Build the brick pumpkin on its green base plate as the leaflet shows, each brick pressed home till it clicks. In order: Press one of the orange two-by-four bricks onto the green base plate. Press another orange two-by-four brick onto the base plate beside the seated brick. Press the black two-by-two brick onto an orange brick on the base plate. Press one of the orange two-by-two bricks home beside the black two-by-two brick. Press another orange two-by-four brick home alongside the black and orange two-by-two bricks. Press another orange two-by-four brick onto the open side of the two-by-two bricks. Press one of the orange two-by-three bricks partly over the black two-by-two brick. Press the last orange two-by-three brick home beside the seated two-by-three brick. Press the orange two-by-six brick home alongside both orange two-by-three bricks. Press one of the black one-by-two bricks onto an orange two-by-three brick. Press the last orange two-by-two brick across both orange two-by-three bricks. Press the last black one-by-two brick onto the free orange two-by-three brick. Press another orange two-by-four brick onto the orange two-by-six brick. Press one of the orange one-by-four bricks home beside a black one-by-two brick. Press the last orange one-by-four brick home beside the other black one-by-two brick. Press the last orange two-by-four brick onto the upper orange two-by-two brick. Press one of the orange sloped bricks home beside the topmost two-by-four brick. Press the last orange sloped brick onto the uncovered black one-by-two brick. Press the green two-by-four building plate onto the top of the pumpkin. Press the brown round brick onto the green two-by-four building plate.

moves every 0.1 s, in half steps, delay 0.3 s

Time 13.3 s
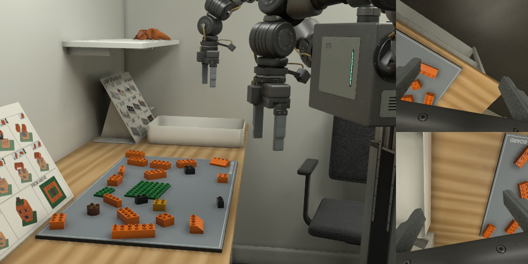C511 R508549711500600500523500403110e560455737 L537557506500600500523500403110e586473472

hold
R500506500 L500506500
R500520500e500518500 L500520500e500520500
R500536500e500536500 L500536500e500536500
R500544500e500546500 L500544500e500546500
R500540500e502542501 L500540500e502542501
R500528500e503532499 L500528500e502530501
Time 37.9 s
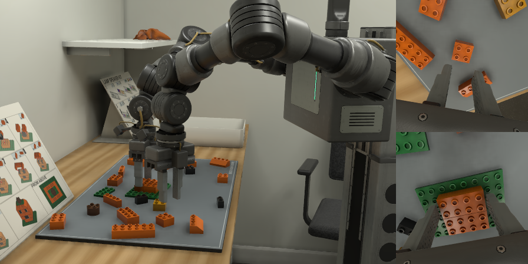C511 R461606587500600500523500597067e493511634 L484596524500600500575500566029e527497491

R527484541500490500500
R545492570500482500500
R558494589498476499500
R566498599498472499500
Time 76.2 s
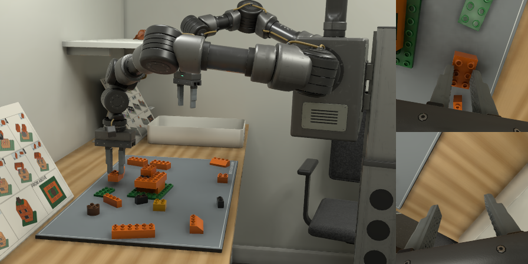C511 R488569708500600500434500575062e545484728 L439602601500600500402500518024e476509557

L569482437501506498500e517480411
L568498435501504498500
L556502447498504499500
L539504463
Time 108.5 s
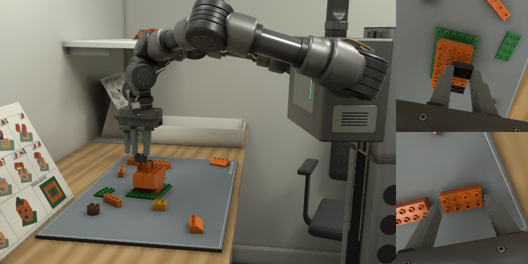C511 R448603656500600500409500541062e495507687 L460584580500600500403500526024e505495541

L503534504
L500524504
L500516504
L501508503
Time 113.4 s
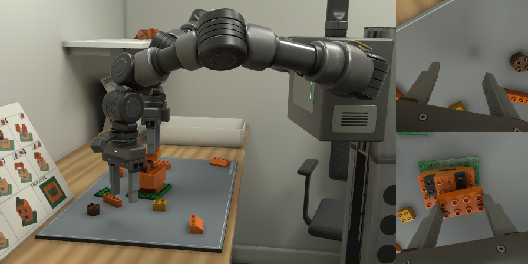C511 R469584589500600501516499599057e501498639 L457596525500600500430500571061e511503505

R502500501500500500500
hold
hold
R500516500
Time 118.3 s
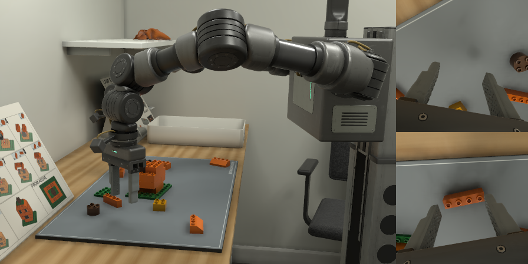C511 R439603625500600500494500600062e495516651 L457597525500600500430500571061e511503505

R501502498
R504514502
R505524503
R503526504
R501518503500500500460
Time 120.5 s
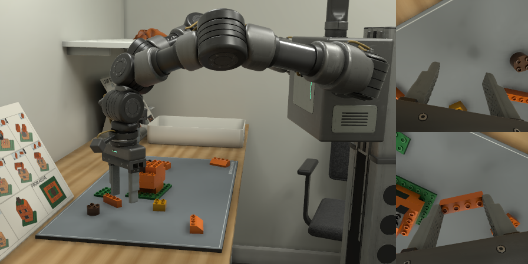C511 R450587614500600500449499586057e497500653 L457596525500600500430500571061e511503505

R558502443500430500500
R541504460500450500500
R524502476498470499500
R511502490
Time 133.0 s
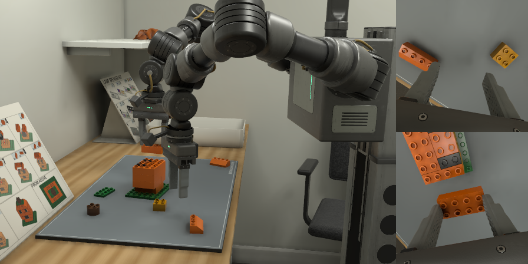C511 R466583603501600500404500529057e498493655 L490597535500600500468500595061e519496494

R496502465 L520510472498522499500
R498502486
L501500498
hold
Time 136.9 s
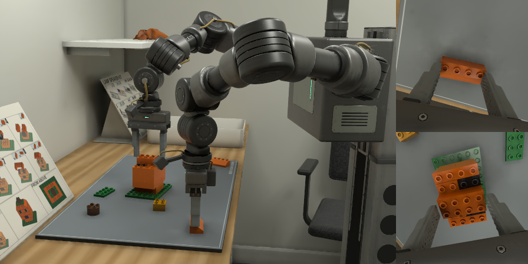C511 R466587585500600500403500526067e504500632 L499608521500600500500500600056e528508477

R499478517 L494476513500492500500
R496478547 L485464537500480500500
R491478580 L471452566500468500500
R487476604 L460440590500456500500
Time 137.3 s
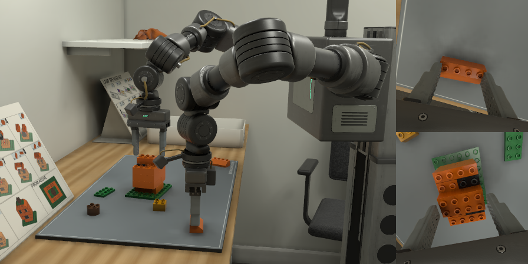C511 R465585585500600500403500525067e504499632 L499606521500600500499500600056e529507477

R486474615 L454432602500448500500
R488472616 L456430603498448499500e452458588
R489472614 L457430601500446500500e459454593
R489472614 L456432603500446500500e465450598
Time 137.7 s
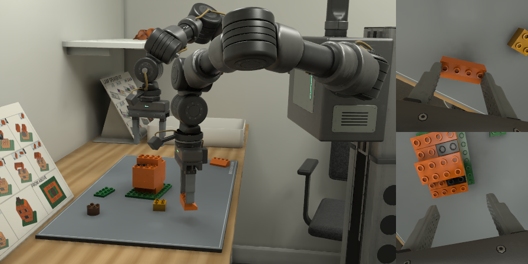C511 R464581602500600500403500526067e500493647 L493596535500600500474500597056e523502485

R489474614500500500500 L453442606500446500500e470450605
R488472616 L450462611500442500500e469468614
R488474609 L449480618500438500500
R488476596 L448494619499438502500e471504623
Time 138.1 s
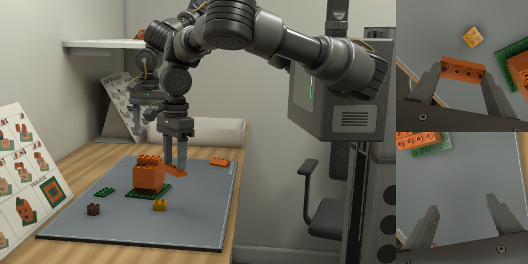C511 R461574627500600500403500525067e500485673 L483581558500600500437500578056e513491509

R491482575 L450500611501442503500e478506622
R495488548 L457504597501448503500e487512609
R497494525 L469504571502462501500
L480504543500476500500
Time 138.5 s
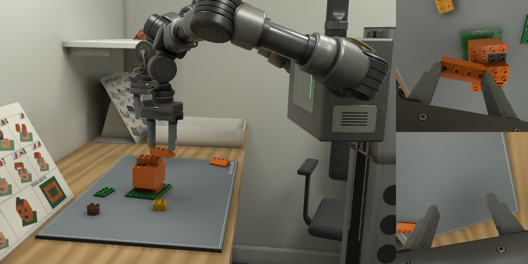C511 R459570646500600500403500525067e502482686 L474579579501600499413501549056e508490528

L488500521502488501500
R502500496
L500500500
hold
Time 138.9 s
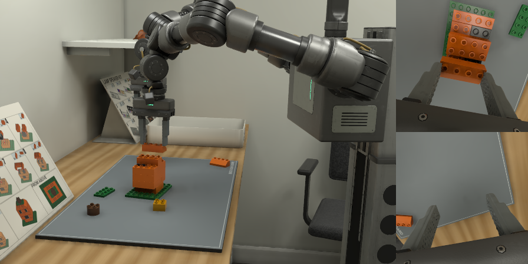C511 R458569651500600500403500525067e504481690 L468579593500600500403500526056e506493547

hold
L500516500
R500500500 L501530498
L499532497
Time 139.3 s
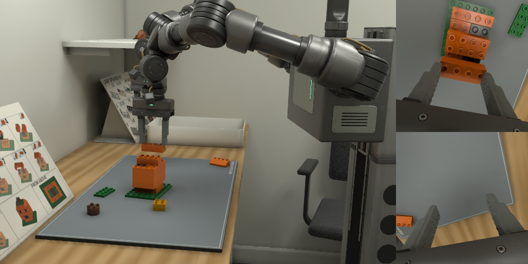C511 R458569650500600500403500525067e504481690 L468579593500600500403500526056e506493547

L498522495
L500514496
L501508498
L498504499
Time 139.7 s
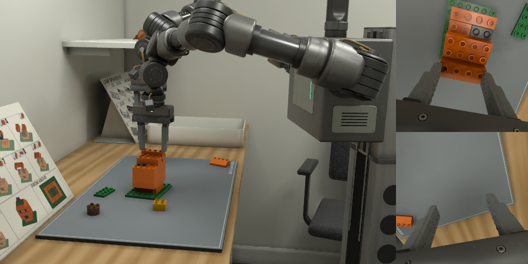C511 R458569650500600500403500525067e504481690 L467584592500600500403500526056e505496546

hold
L500500500
L503500499
L503502499
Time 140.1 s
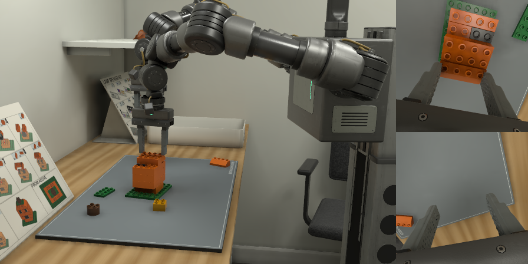C511 R458569651500600500403500525067e504481690 L467586592500600500403500526056e505497546

L501506498
L500522500
L500538500498500499500
L500542500
L500540500496500500500
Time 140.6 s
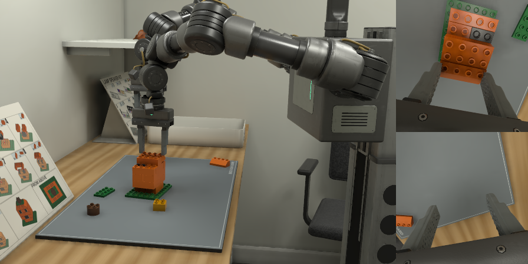C511 R458569651500600500403500526067e504481690 L467586592500600501403500526056e504498546

hold
L500538500498500499500
L500520500501500498500
L500504500504500497500
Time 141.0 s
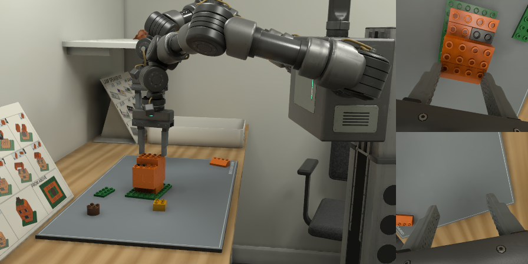C511 R459568651500600500403500525067e503481690 L467587592499600499403499526056e504498548

L500500500
hold
hold
hold
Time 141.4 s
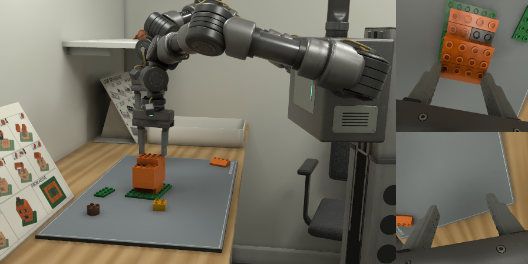C511 R459569651500600500403500525067e504481690 L467587592499600499403500526056e504498547

hold
L500500500500500500510
hold
hold
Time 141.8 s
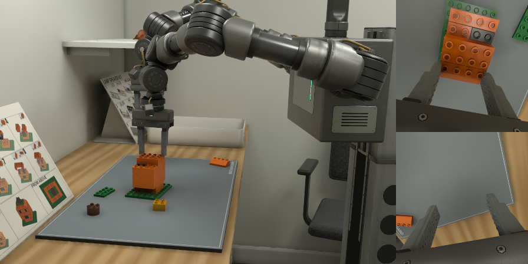C511 R458569651500600500403500526067e504481690 L467587592500600500403500526056e504498547

hold
L500496500
L503486499
L515480509500498500495
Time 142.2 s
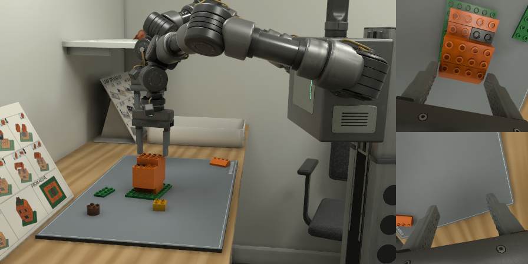C511 R458569651500600500403500525067e504481690 L467587592500600500403500526066e504498546

L537484529500496500500
L562496547500496500500e504488511
L575510557500494500500
L580526560501494498500
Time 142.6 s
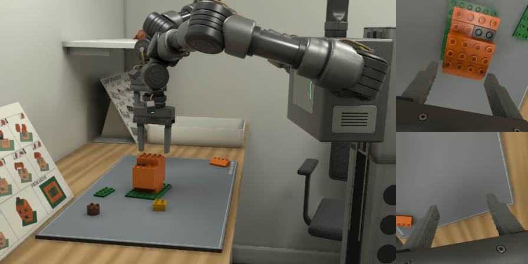C511 R458569650500600500403500525067e504481690 L469584593500600500403500525066e505497546

L578544559501494498500
L577554556500494500500
L576556555500494500500
L574554554501494498500
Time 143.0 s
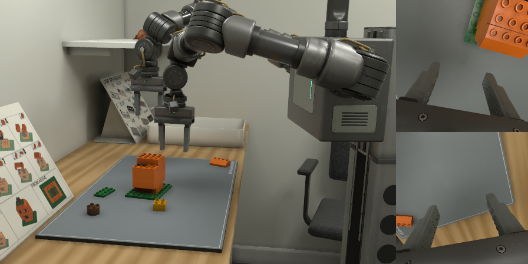C511 R458569651500600500403500525067e504481690 L486589606500600500402500520061e505499552

L567548551501494498500
L552538540
L536528526500498500500
L518514513
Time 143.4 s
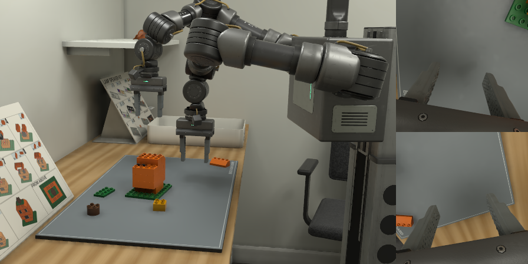C511 R458569651500600500403500525067e504481690 L499598616500600500401500517061e504505558

hold
hold
hold
hold
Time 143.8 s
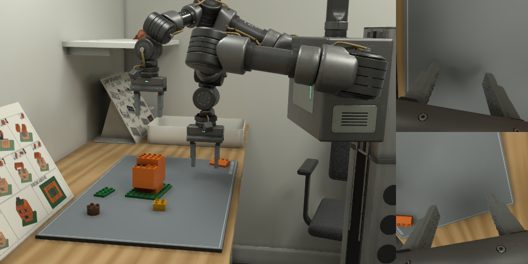C511 R458569651500600500403500525067e504481690 L506603621500600500401500515061e504511565

B500500499
B500500491
B500500477
R501500503 B500500460
R501500507 L502500505 B500500446
B500500436
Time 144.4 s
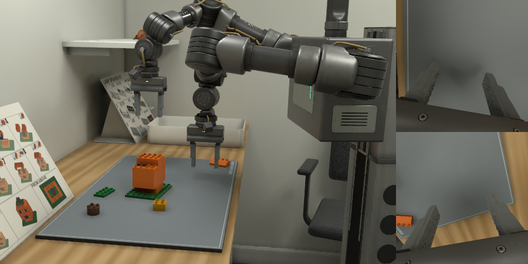C511 R459569653500600500404500527067e506481693 L506603622500600500401500517061e503511568

R503498504 B500500431
B500500431
B500500433
B500500442
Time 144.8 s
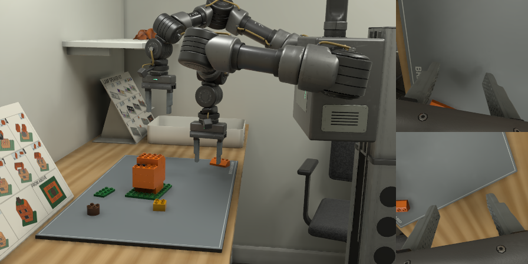C511 R467569674500600500408500540067e518481706 L509603637500600500405500530061e499511582

B500500453
R499500497 B500500468
B500500485
R496500494 L498500495
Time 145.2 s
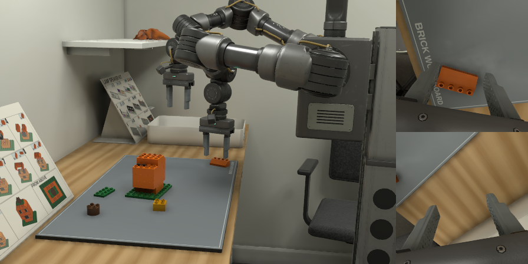C511 R484569703500600500419500559067e542481724 L517603657500600499413500550061e496511607

hold
hold
hold
hold
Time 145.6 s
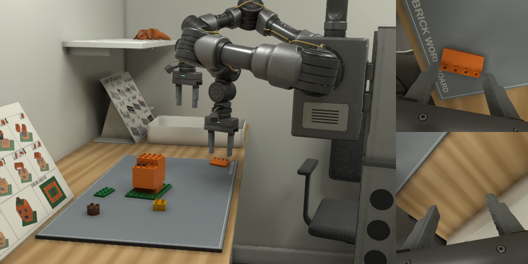C511 R488569708500600500422500562067e545481726 L519603661500600499416500554061e496511610

L503504504
L505510504500502500500
L503516504
L502518501
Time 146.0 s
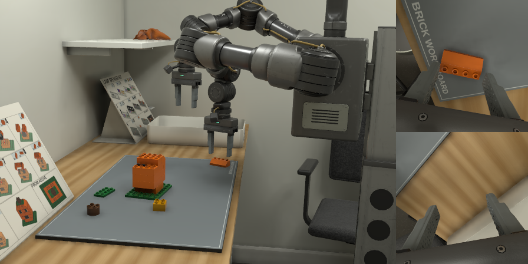C511 R488569707500600500421500562067e545481725 L519603661500600500415500553061e496511610

L502516501
L502514501502500501460
L500508500502500501460
L501504498500500500460
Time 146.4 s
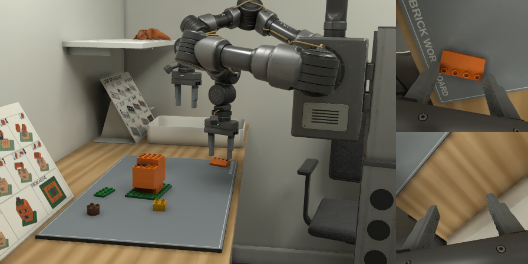C511 R488569707500600500421500562067e545481725 L519606661500600499416500554061e496513611

L501502498500500500490
L500500500500500500490
L500494500500500500490
L498484495
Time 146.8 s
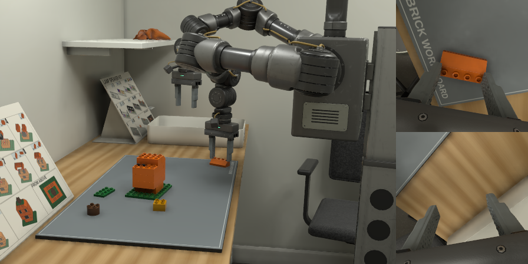C511 R488569707500600500421500562067e545481725 L520608661500600500416500554056e496514611

L483474474500498500500
L466468449500494500500e467468447
L446458422500492500500e460442421
L434450401500490500500e456434400
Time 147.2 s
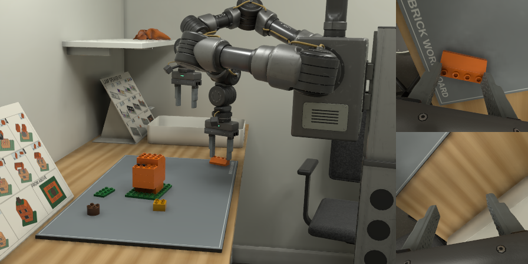C511 R488569707500600500421500562067e545481725 L518605660500600500416500554056e495512609

L428446394498488499500e455444384
L427444391498488499500e461452376
L427444391498488499500e471454374
L427444391500488500500e481456372
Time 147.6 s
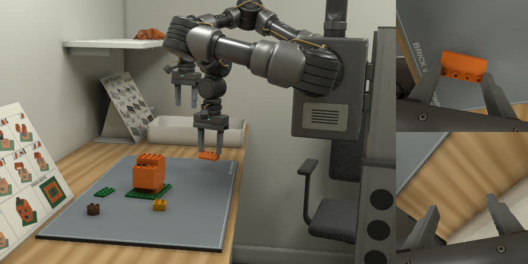C511 R488569707500600500421500562067e545481725 L508597644499600500413499549056e488504596

L427444391500488500500e490460371
L429448392498488499500e498468377
L426460388498488499500e510462383
L426478388500488500500e516468390
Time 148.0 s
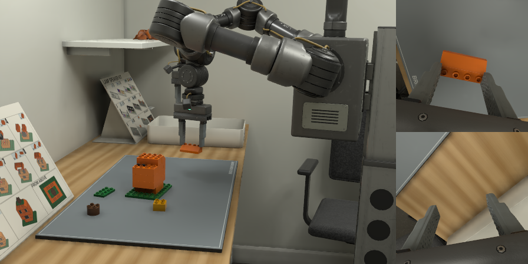C511 R488569707500600500421500562067e545481725 L493586623500600501409500541056e482494570

L423490387499488502500e516486395
L423496387499488502500e514504400
L432500400500490500500e514510418
L446502417500492500500
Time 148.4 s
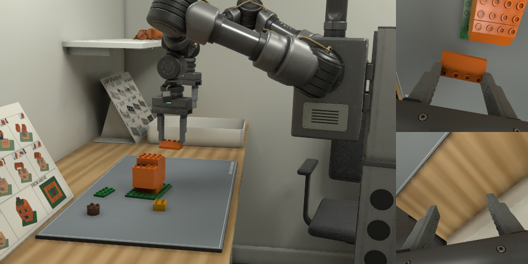C511 R488569707500600500421500562067e545481725 L478579600500600500406500533056e483487546

L466504446497494501500
L480502468
L492500489499498502500
L497500496
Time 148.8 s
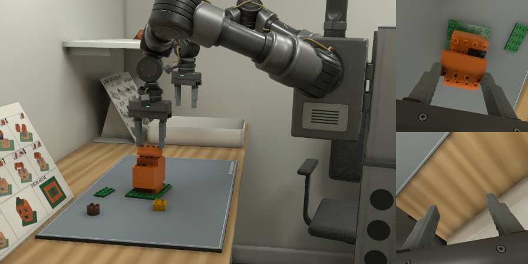C511 R488569707500600500421500562067e545481725 L466579581500600501404500527056e486489528

hold
hold
hold
L502514501
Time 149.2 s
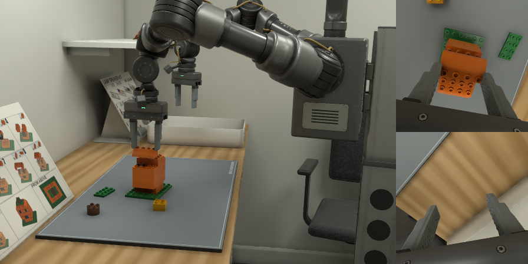C511 R488569707500600500421500562067e545481725 L464579578500600500403500526056e486489525

L500528500
L500532500
L501526503
L503516504
